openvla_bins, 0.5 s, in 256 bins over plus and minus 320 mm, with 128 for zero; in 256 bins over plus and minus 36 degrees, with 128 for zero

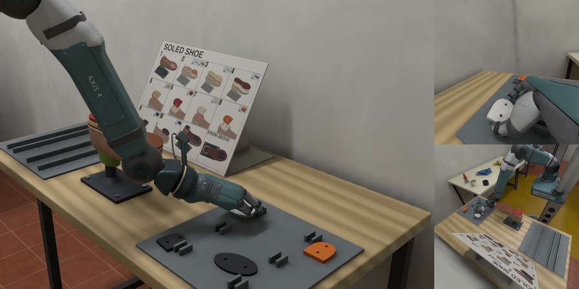R 59 126 1015, 50 41 76, 78 18 -60, 33, tips 15 12 124, 15 77 125, 7 43 64. Base. Camera 1306, 0 -93 -37

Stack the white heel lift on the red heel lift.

116 133 113 87 98 156 48 128 128 128 128 128 128 128 128 128 128 128 128
